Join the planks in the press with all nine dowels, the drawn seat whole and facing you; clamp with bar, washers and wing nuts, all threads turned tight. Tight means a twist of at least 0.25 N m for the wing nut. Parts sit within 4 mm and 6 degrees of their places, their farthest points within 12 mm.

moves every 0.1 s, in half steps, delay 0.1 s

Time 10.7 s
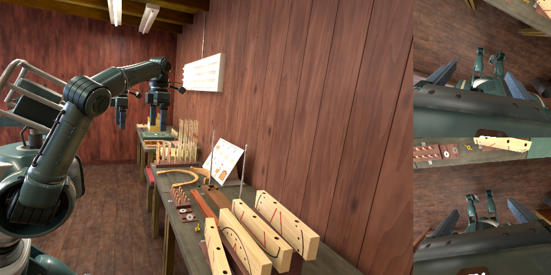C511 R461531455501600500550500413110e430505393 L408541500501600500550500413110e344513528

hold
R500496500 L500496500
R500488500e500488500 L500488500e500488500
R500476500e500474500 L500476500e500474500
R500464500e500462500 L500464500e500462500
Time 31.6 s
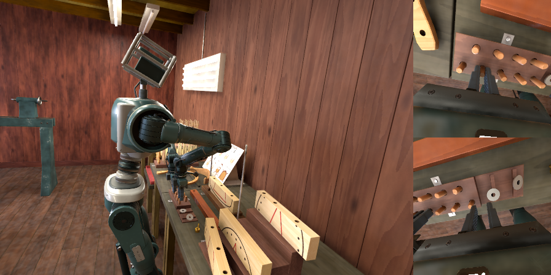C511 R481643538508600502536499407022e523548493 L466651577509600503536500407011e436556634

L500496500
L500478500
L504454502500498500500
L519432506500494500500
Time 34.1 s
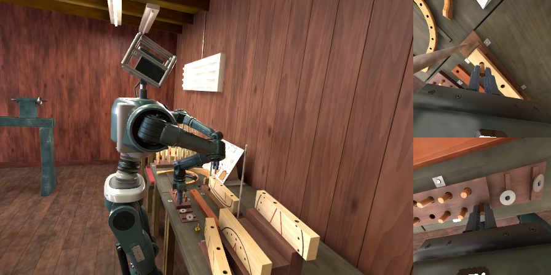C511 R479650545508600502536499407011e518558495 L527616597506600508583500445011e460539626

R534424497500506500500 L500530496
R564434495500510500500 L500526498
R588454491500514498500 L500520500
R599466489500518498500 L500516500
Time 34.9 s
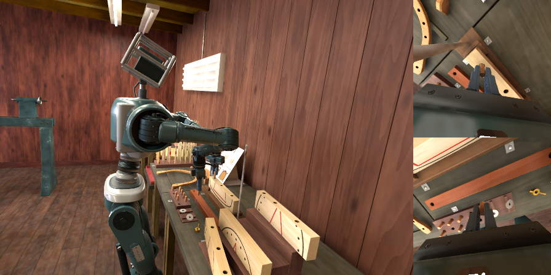C511 R508629541508600501520499402011e530542479 L527623596506599509583500445011e462543625

R604468491500516498500
R605470489498518498500
R601470489498518500500
R600470491500518500500
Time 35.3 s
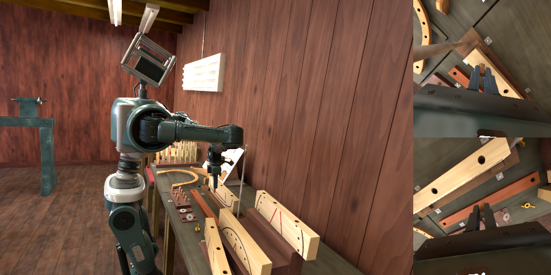C511 R529622539509600499507499400011e533537471 L527623596505600508583500445011e462543625

R596472492500516498500
R574478494500512498500
R552486496500508500500
R526494498500504500500
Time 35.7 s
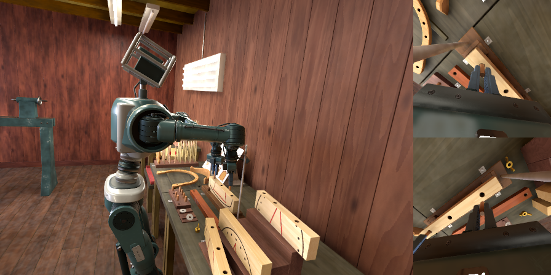C511 R548616536509600498496499400011e533536467 L527623596505600508583500445011e462543625

hold
hold
hold
hold
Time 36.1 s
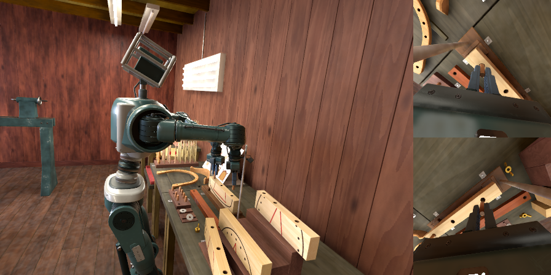C511 R551615536509600498494499400011e533535467 L527623596505600508583500445011e462543625

R502502502
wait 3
R498518502
R496534500
R496540500
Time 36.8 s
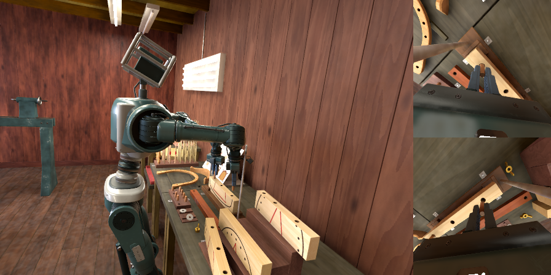C511 R551617536509600498494499400011e533536467 L527623596505600508583500445011e462543625

R500534500
R502526502
R502520502
R500518502
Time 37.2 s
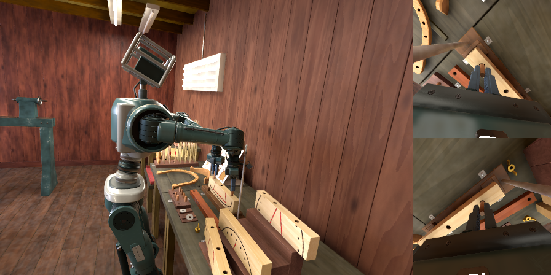C511 R550623536509600498494499400011e533540469 L527623596505600508583500445011e462543625

R500516500
R500512500
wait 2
R500518500 L498518500
R500522500500500502510 L498522500498500502510
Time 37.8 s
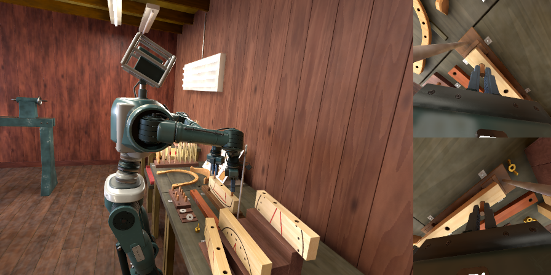C511 R550625536509600498494499400011e533541469 L527623596506599508583500445011e462543625

R500524500500500502507 L498522500498500502507
L498514500500500500500
hold
R498490498 L500492500
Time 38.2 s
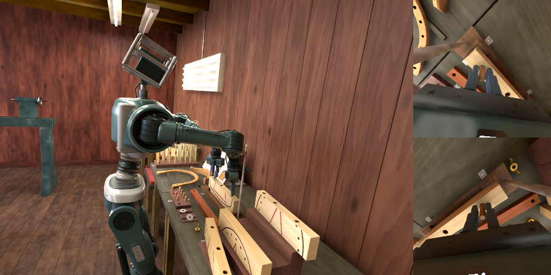C511 R551628536508600498494499400018e532543469 L527626596505600508583500445018e462544625

R500464500 L502468502
R500440500 L502444502
R500450500 L500452500
R498478500 L500478500498500502500
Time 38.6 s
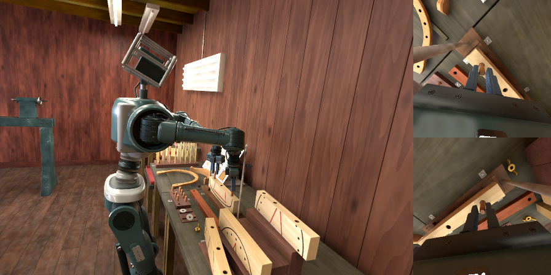C511 R550621536508600498494499400018e533539468 L527620596506600508583500445018e461541626

hold
hold
L500500498
R500500500500500500482 L500500498500500500482
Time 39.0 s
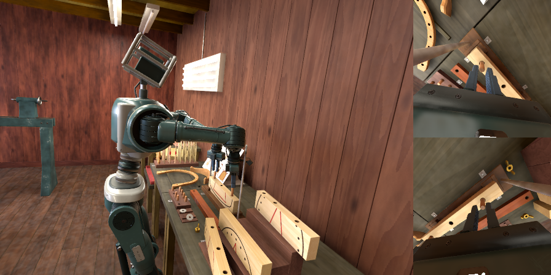C511 R550618536508600498494499400018e533537467 L527617596505600507583500445018e461540626

hold
hold
hold
hold
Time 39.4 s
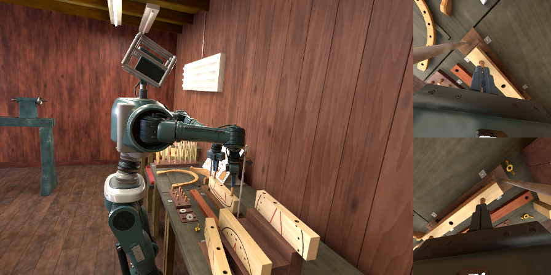C511 R550618536508600498494499400000e533537467 L527617596505600507583500445000e461540626

hold
R500504500 L498512500
R500508500 L494530501
R502508500 L494542501
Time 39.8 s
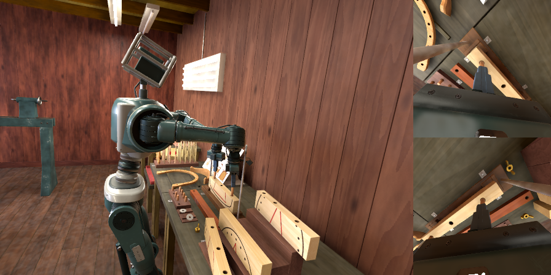C511 R550618536508600498494499400000e533538467 L527618596505600507583500445000e461540626

R502506502 L492552503
R504508504 L493562507
R504510504 L493562507
R504514502 L490560505
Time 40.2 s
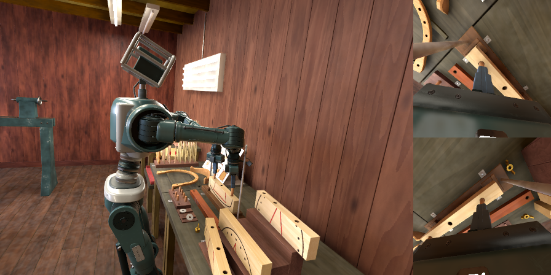C511 R550619536508600499494499400000e533538468 L527621595506600507583499445000e461543625

R502522500 L490552505
R502534498e498506504 L492542505500500504500
R500546496e498516504 L496530504
R501554494e499526506 L498520504
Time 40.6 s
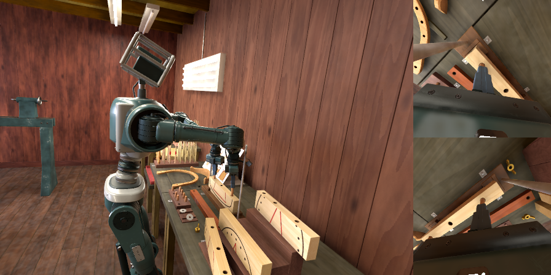C511 R550620536509600499494500400000e533538468 L527623596507599507583498445000e461544625

R499562494e497530506 L500512504e504500498
R499558494e497528506 L502510504
R497554492
R497552492
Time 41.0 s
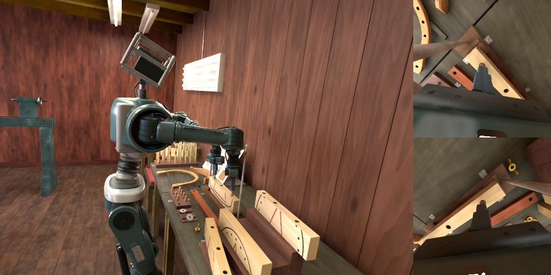C511 R550624536509600499494500400000e533540469 L527623596505600507583500445000e462543625

hold
hold
R500516496 L502498504
R500490498496502502540 L500488502500500502522
R497474492498506500540 L492482495500504500500
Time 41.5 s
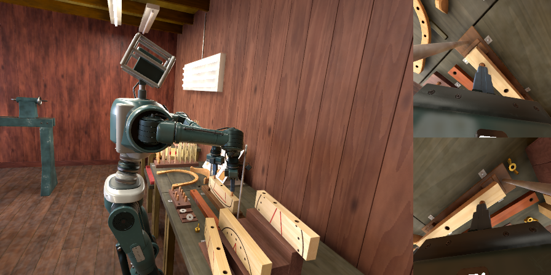C511 R550625536509600499494500400000e533541469 L527623596505600507583500445000e462543625

R490468479500512500540 L477482484500508500500
R482480455502522500540 L453500470498516500500
R477494438502532502533 L434524457496524502500
R474500430500536502500 L423538450496528504500e479506512
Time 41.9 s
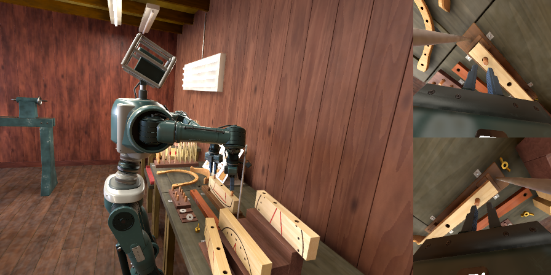C511 R549620533508600498487499401022e534537463 L523620594505600507581500441022e459542627

R472500432500536504500 L425540448496530504500
R472500430500538504500 L423542446496530504500
R474500430500538504500 L423544446496530504500
R474500432500538502500 L425542446496530504500
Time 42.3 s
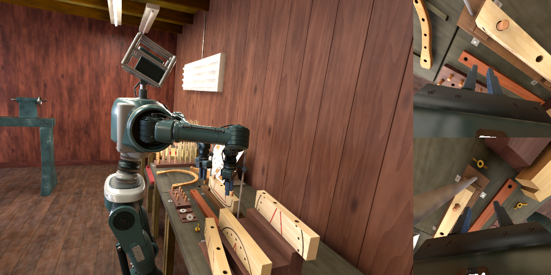C511 R542620516506600497459500409050e534535449 L506629582503600503565500424022e455544629

R472500432500538502500 L425544448498530504500
R472500432502538502500 L425542448498528502500
R474500432502538502500 L432538452496526502500
R472500432500538504500 L447530462496520502500
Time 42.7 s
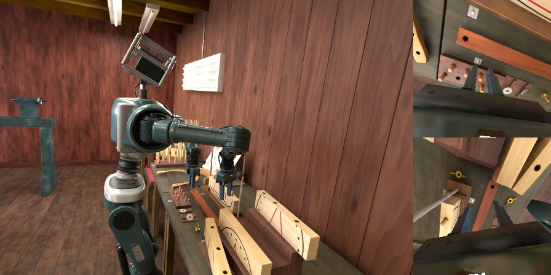C511 R536620502504600497435500424050e532534435 L490638571502600502547501412022e454550628

R472502430500538504500e476496434 L464520475498514502500
R474502432500536502500e472496434 L483510487500508502500
R474502432500536502500e468500432
R472504430500538502500e462502429 L500502500
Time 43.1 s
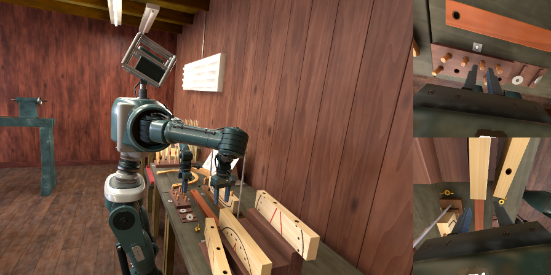C511 R530620487502600497417500445050e526533421 L481643565500600500537500407022e455554627

R472504430502538502500
R474506434502536502500
R476508436502536502500
R482508449500528502500
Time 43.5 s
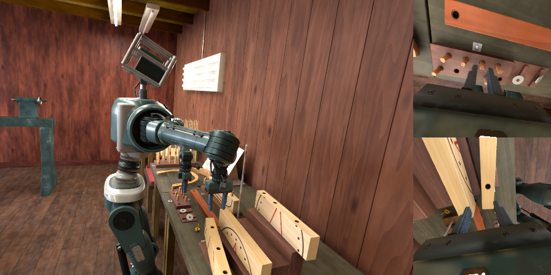C511 R524620472500600498405500470050e516534405 L481643565500600500536500407022e455554627

R487506465500518500500
R492504483500508500500
hold
hold
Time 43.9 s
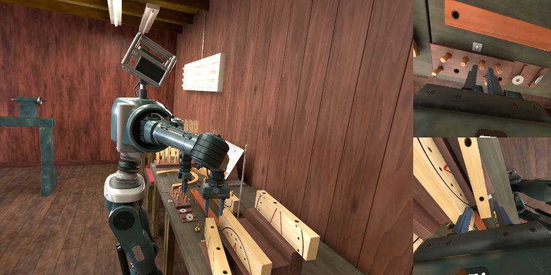C511 R521622465500600499401500484050e509535398 L481643565500600500536500407022e455554627

hold
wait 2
R500498500
hold
hold
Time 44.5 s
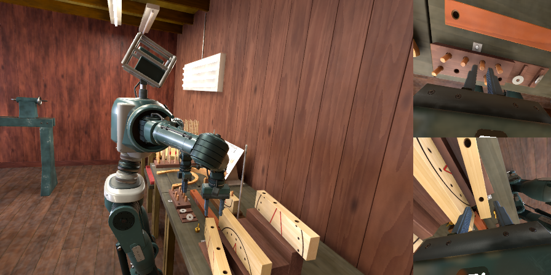C511 R521622464500600499401499484050e509535398 L481643565500600500536500407022e455554627

hold
R503504484500502500500 L500516500
R505508463 L500532500
R509516439 L498538498
R513520423 L500532498500500500478
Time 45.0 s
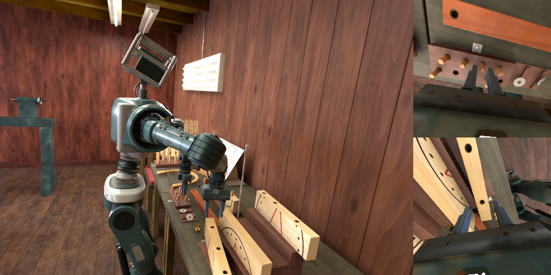C511 R521622462500600499401499485050e506536395 L482645565500600500537500407022e455556626

R515526416500500498500 L498522500
R514532427
R512544449 L500502500
R512552471498502500500
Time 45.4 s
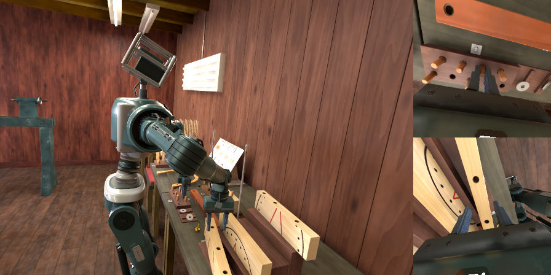C511 R524628444500600499401500485050e493536387 L481651565500600500537500407011e456558625

R507554487
R504552496
R502544500
R500536502e515514511
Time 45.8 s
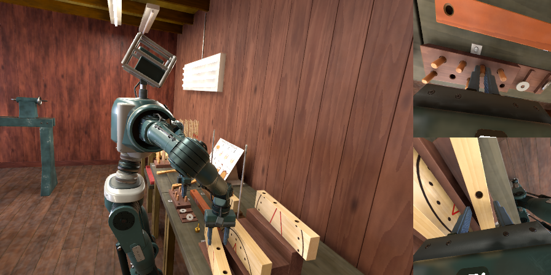C511 R525639440500600498401499486050e496538389 L481651565500600500537500407011e456558625

R498520502
R500506500
hold
R500500500502500500460
